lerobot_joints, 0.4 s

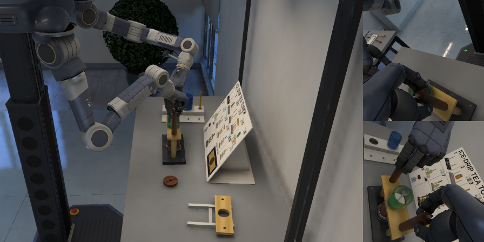R joints 25 24 -57 102 26 -77 -7, 446 -6 225, 0 0 -100, 69 72 0, 13, tips 15 33 124, 23 61 125, 6 62 125, -9 41 57, -21 41 52. L joints 40 65 -87 72 102 -86 -93, 450 136 221, 0 0 -100, 54 84 0, 14, tips 15 -33 124, 24 -61 125, 6 -61 125, -10 -41 57, -21 -41 51. Torso joints 674. Base. Camera 384 -1288 939, 6 86 -50, 100 -6 2
{"right_j1.pos": 25.3, "right_j2.pos": 23.8, "right_j3.pos": -57.4, "right_j4.pos": 102.1, "right_j5.pos": 26.4, "right_j6.pos": -77.2, "right_j7.pos": -7.0, "right_grip.pos": 14, "right_thumb_x.pos": 15.4, "right_thumb_y.pos": 33.3, "right_thumb_z.pos": 123.5, "right_index_x.pos": 23.3, "right_index_y.pos": 61.3, "right_index_z.pos": 125.2, "right_middle_x.pos": 6.2, "right_middle_y.pos": 61.7, "right_middle_z.pos": 125.0, "right_ring_x.pos": -9.5, "right_ring_y.pos": 40.7, "right_ring_z.pos": 56.9, "right_little_x.pos": -21.5, "right_little_y.pos": 41.0, "right_little_z.pos": 51.8, "left_j1.pos": 39.8, "left_j2.pos": 65.0, "left_j3.pos": -86.7, "left_j4.pos": 71.6, "left_j5.pos": 102.5, "left_j6.pos": -86.2, "left_j7.pos": -93.2, "left_grip.pos": 14, "left_thumb_x.pos": 14.8, "left_thumb_y.pos": -32.6, "left_thumb_z.pos": 123.8, "left_index_x.pos": 23.5, "left_index_y.pos": -61.4, "left_index_z.pos": 125.3, "left_middle_x.pos": 6.0, "left_middle_y.pos": -60.9, "left_middle_z.pos": 125.2, "left_ring_x.pos": -9.5, "left_ring_y.pos": -41.1, "left_ring_z.pos": 57.1, "left_little_x.pos": -21.3, "left_little_y.pos": -40.7, "left_little_z.pos": 51.4, "t1.pos": 673.8, "forward.pos": 0.0, "left.pos": 0.0, "turn_left.pos": 0.0}

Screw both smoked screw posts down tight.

{"right_j1.pos": 6.8, "right_j2.pos": 23.2, "right_j3.pos": -55.7, "right_j4.pos": 102.5, "right_j5.pos": -9.9, "right_j6.pos": -92.4, "right_j7.pos": 49.8, "right_grip.pos": 0, "right_thumb_x.pos": 17.5, "right_thumb_y.pos": 51.3, "right_thumb_z.pos": 116.5, "right_index_x.pos": 22.3, "right_index_y.pos": 51.3, "right_index_z.pos": 121.2, "right_middle_x.pos": 6.1, "right_middle_y.pos": 51.7, "right_middle_z.pos": 120.0, "right_ring_x.pos": -10.6, "right_ring_y.pos": 42.8, "right_ring_z.pos": 55.8, "right_little_x.pos": -21.2, "right_little_y.pos": 41.1, "right_little_z.pos": 51.7, "left_j1.pos": 22.3, "left_j2.pos": 71.2, "left_j3.pos": -89.9, "left_j4.pos": 58.0, "left_j5.pos": 101.1, "left_j6.pos": -104.9, "left_j7.pos": -131.0, "left_grip.pos": 0, "left_thumb_x.pos": 15.9, "left_thumb_y.pos": -45.1, "left_thumb_z.pos": 119.8, "left_index_x.pos": 22.5, "left_index_y.pos": -55.4, "left_index_z.pos": 123.3, "left_middle_x.pos": 6.0, "left_middle_y.pos": -53.9, "left_middle_z.pos": 122.2, "left_ring_x.pos": -10.1, "left_ring_y.pos": -43.6, "left_ring_z.pos": 55.6, "left_little_x.pos": -21.3, "left_little_y.pos": -41.6, "left_little_z.pos": 50.6, "t1.pos": 672.4, "forward.pos": 0.0, "left.pos": 0.1, "turn_left.pos": 0.0}
